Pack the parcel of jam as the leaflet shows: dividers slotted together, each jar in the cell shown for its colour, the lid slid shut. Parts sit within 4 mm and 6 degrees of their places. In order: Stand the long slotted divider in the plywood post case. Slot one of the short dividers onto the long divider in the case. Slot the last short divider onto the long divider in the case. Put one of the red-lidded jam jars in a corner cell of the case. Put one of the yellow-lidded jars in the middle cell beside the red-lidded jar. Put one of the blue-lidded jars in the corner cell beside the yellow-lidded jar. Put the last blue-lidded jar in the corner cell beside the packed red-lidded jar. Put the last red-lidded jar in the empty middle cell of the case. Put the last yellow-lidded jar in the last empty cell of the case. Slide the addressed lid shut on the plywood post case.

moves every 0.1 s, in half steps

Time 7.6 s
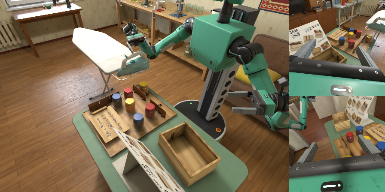C541 R496617497538528412408509463110e518669591 L584609367406522526530520593110e681669391

R501498502 L501498502
B500496499
B500486497
B499473495
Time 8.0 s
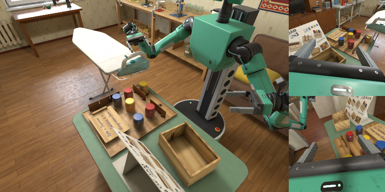C541 R495617500538529412407509463110e518669594 L581610370406521526530519593110e680669393

B498460492
B498450490
B498443489
B497440488
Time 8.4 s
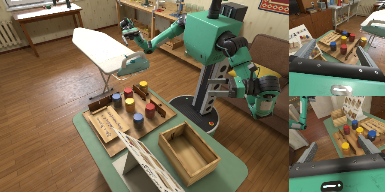C541 R484617527535528411406510466110e511669616 L567609394407522529533520592110e668669411

B497440488
B498442489
B498449490
B498458491
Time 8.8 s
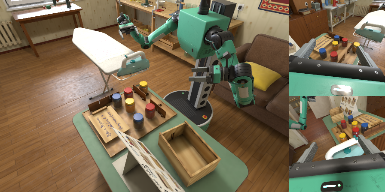C541 R475617554532528410405510469110e505669643 L553609419408522532536520591110e654669433

B499470494
B500483497
hold
hold
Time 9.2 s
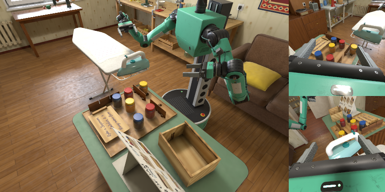C541 R473617560531528409405510470110e503669652 L550609424408522533537519591110e650669440

hold
hold
hold
hold
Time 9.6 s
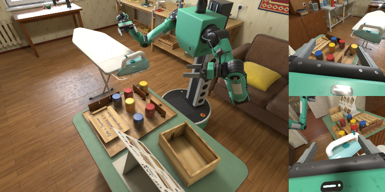C541 R473617560531528409405509470110e503669652 L550609424408522533537519591110e650669440

hold
hold
hold
L498498499499498502500
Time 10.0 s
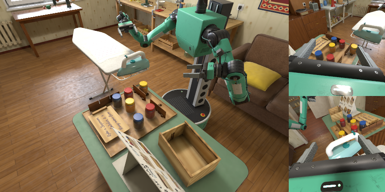C541 R473617560531528409405509470110e503669652 L550609424408522533537519591110e650669440

L489500493498496501500
L483502485495494503500
L475502477495490505500e484504498
L468506471492488506500e478506498
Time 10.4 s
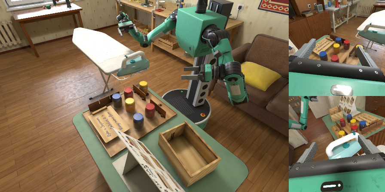C541 R473617560531528409405509470110e503669652 L546610419406520527531523592110e648670440

L462506465490486506500e476506498
L454508461488482507500e474504497
L448508455483480508500e472506497
L443510452480478507500e466506495
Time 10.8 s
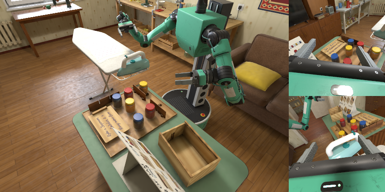C541 R473617560531528409405509470110e503669652 L535613410402517512517535592110e642671439

L439508449477476508500e462506496
L435508448473476509500e457506497
L431506449467476508500e453504496
L427502449463474507500e450502495
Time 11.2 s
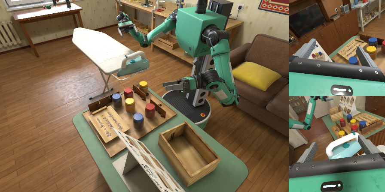C541 R473617560531528409405509470110e503669652 L520615398401512492499555584110e633672438

L425496455459474508500
L420492464450474508500
L418484474445474506500e441498497
L415474486438476506500e437492496
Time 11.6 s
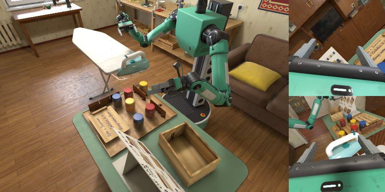C541 R473617560531528409405510470110e503669652 L502613390404499471483581556110e622672437

L415464502434480505500e435492497
L412456520428482506500e430488498
L409446540422484506500e428484497
L408440565418488505500e430480498
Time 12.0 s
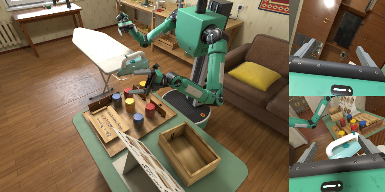C541 R473617560531528409405509470110e503669652 L482603396409477466475597502110e608669436

L406438589409490507500e428476499
L408440612405494508500e430472498
L410446635403498507500e432466499
L415454657398502508500
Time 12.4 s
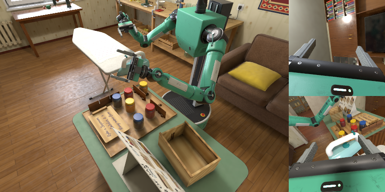C541 R473617560531528409405510470110e503669652 L461591421412454488471572437110e593663436

L418470677393506507500
L426492683393508507500e436454498
L435514690390512508500
L444542688390516508500e441450503
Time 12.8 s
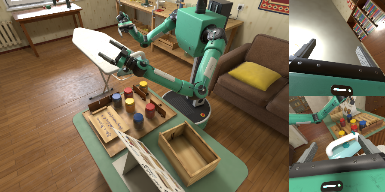C541 R473617560531528409405510470110e503670652 L446592461416456532463503407110e579654436

L453564676388518508500e443444504
L463588656389520504500e447444505
L471608633388522501500e449442505
L479620602392522500500e453440506
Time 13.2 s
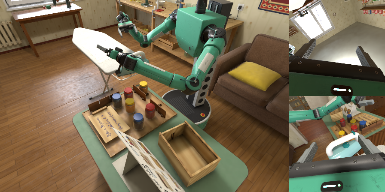C541 R473617560531528409405510470110e503669652 L438613492425495566452435441110e568643437

L486626567395522499500e457440507
L493628533398522496500e461438506
L498622501403520493500e463444509
L498606475407518492500e466446512
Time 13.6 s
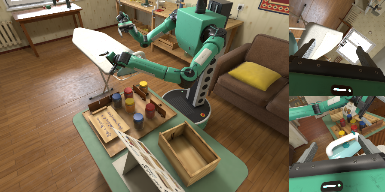C541 R473617560531528409405509470110e503669652 L436641497437548561446416509110e560630438

L500592452412516489500e467448514
L503574433416514488500e472450513
L507560421423512488500
L506540415429508487500
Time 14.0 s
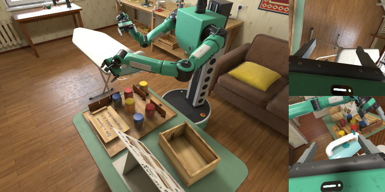C541 R473617560531528409405510470110e503669652 L436657481447580527444443560110e555619440

L507524411435504487500
L509510413441504488500
L509500418447502488500
L511492428455500490500e484480512
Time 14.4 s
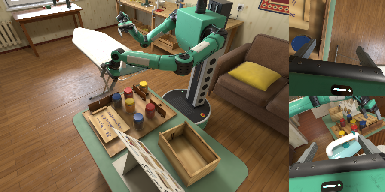C541 R473617560531528409405509470110e503669652 L437659462455589491442478578110e552610441

L510488439463500492500
L507486450470500494500
L506486462477500494500
L507490475485500496500
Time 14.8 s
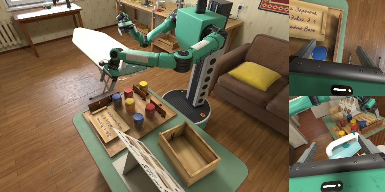C541 R473617560531528409405509470110e503670652 L438656452459587473442498581110e551607442

L504492485492498498500
hold
hold
hold
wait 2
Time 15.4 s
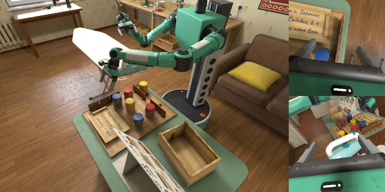C541 R473617560531528409405510470110e503670652 L439656451460587471441500581110e551606443

L505498503
hold
hold
L502500499499500502484
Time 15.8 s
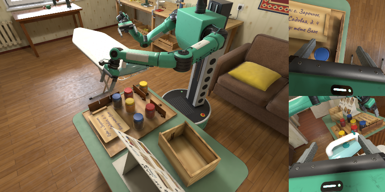C541 R473617560531528409405509470110e503670652 L439656451460587471441500581110e551606442

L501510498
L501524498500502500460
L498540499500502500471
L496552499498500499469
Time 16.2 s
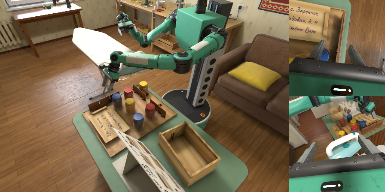C541 R473617560531528409405509470110e503670652 L438663451459587471442500581054e551608442

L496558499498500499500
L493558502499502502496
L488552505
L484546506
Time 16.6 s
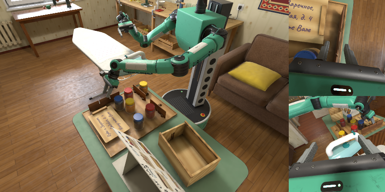C541 R473617560531528409405509470110e503670652 L436675451459586471442500582040e549615445

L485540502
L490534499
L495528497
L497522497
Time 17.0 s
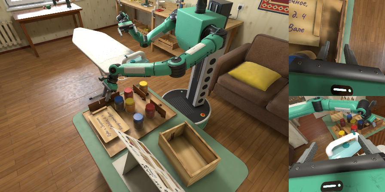C541 R473617560531528409405509470110e503670652 L433683451459586471442500582040e547619449

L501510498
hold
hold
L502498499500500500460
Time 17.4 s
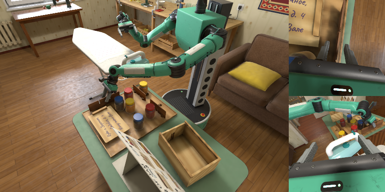C541 R473617560531528409405509470110e503670652 L433684451459586471442500582038e546620449

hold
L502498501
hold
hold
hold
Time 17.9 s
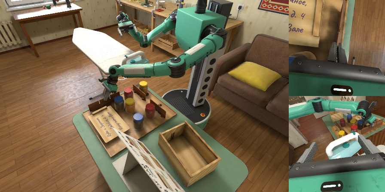C541 R473617560531528409405510470110e503670652 L433684450459586471442500582003e546620449

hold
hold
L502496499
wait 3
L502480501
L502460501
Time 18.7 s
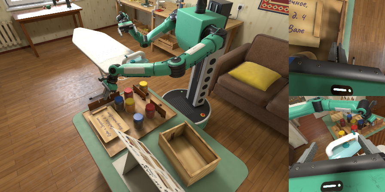C541 R473617560531528409405510470110e503670652 L433681450459586471442500582003e546619449

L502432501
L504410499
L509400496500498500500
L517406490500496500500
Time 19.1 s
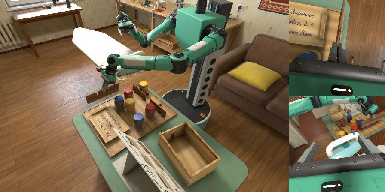C541 R473617560531528409405509470110e503670652 L434663450459586470442500581003e547611447

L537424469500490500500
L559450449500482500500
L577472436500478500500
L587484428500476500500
